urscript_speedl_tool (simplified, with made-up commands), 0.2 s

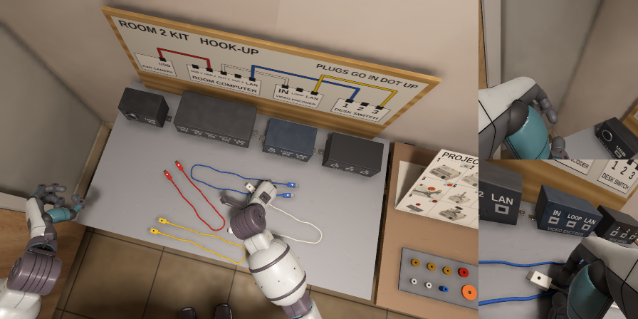R 74 1161 199, -10 99 10, 70 0 71, 6, tips 24 39 133, 26 77 135, 9 54 93. L -476 881 159, 34 69 64, 89 0 -47, 14, tips 24 -34 134, 26 -82 136, 9 -55 93. Base. Camera 1160, 0 96 28, 100 0 0

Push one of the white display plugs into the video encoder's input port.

right: speedl(in_tool([0.000, 0.000, 0.000, 0.00, 0.00, 0.00]), a=5)
right: rq_move(248)
right: set_thumb([-0.002, 0.019, -0.002])
right: set_index([-0.001, -0.016, -0.002])
right: set_middle([0.000, 0.000, 0.000])
left: speedl(in_tool([0.000, 0.000, 0.000, 0.00, 0.00, 0.00]), a=5)
left: rq_move(226)
left: set_thumb([0.000, 0.000, 0.000])
left: set_index([0.000, 0.000, 0.000])
left: set_middle([0.000, 0.000, 0.000])
set_base([0.000, 0.000, 0.00])
